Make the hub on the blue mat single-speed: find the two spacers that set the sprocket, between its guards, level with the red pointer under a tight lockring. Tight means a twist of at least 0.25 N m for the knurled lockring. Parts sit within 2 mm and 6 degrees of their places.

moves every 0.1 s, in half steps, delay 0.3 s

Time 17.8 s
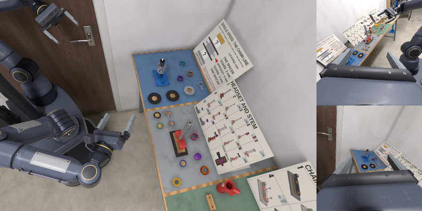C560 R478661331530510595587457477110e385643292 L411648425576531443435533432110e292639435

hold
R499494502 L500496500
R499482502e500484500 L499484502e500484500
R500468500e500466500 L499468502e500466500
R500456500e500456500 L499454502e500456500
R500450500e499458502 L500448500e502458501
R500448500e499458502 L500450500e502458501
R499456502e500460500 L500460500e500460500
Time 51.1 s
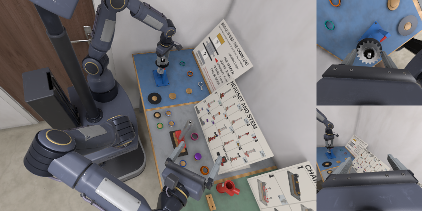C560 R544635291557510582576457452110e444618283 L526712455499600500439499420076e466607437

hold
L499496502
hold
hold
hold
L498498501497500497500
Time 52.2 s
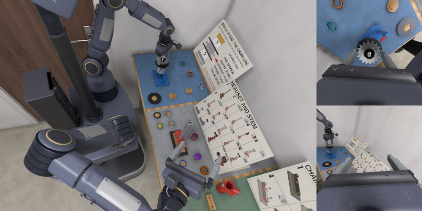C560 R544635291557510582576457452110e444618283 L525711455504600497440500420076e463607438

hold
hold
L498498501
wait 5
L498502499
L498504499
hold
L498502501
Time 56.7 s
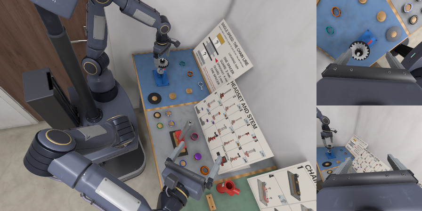C560 R544635291557510582576457452110e444618283 L523702439511599493445500417104e450603436

L484526411494492490500
L485542422494490492500
L487560432494490492500
L491576448494490490500e549502455
L494584467494492490500e565510449
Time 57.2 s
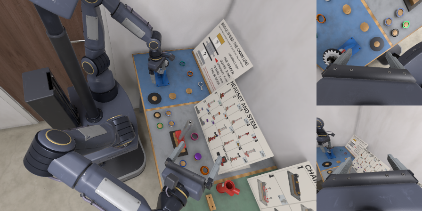C560 R544635291557510582576457452110e444618283 L519707416519598490452500412104e446602433

L496586484496496493500e579518461
L499580498
L499560502
L499538504
L497520503
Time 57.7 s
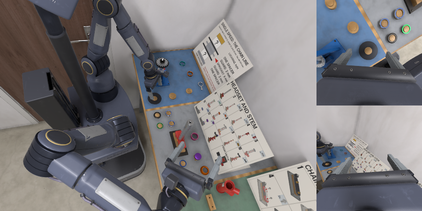C560 R544635291557510581576457451110e444618283 L517731406527596488458500409104e466605421

L498508501500498500500
hold
hold
hold
hold
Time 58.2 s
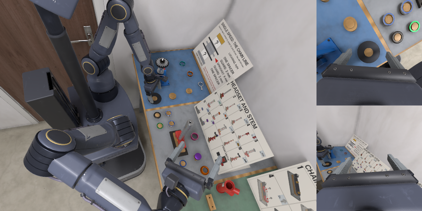C560 R544635291557510582576457452110e444618283 L517737406527596488459500409104e473608422

hold
L498512501
L498528501
L497538503498502499500
L499540504
L499532502
L499518502
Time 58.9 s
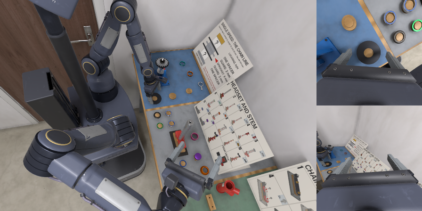C560 R544635291557510582576457452110e444618283 L517742406527595487458500409104e479611424

L498508501
L498504501
hold
hold
hold
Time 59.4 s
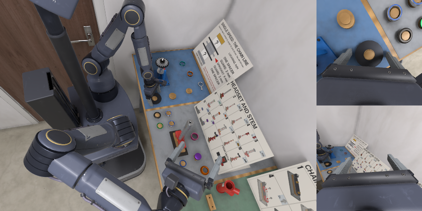C560 R544635291557510582576457452110e444618283 L517747406527595487458499409104e485616426

L498500501500500500470
hold
hold
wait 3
L500486500
L498464499
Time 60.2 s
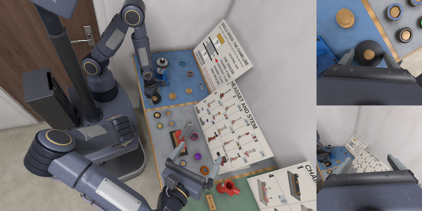C560 R544635291557510582576457452110e444618283 L517747406527595487458499409087e485616425

L498436501
L498410501500496500500
L500398508500494500500
L504396518502494501500
L506408539502494501500e407476517
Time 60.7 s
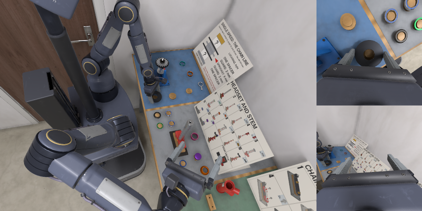C560 R544635291557510582576457452110e444618283 L517737406527595487458499409087e470607422

L511424567500494500500e431488542
L516440587500494500500e453496544
L520448596502494501500
L520454598502494501500
L520456598502494501500
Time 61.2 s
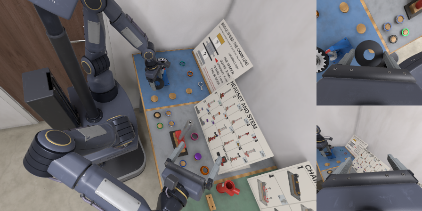C560 R544635291557509582576457452110e444618282 L518714414528595488463500407087e449601425

L519458600502494499500
L518464598501494498500
L515494583500494500500
L511542559
L506564531
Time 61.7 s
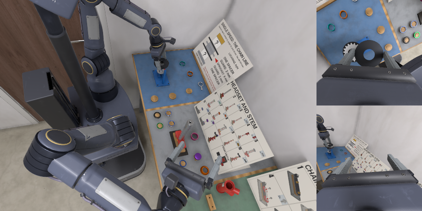C560 R544635291557510582576457452110e444618283 L524700443529595491468500405087e444602435

L501554513
L499532502
L498516499
L498506499
hold
